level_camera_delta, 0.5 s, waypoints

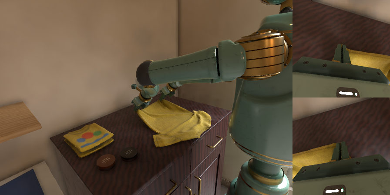R 81 415 1089, -46 75 47, 72 0 70, 4. L -89 416 931, -45 76 47, 72 0 69, 3. Base. Camera 487, -2 35 94, 100 6 0

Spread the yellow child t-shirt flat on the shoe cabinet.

R493511510502500503499 L494511509503500502499 B500500500
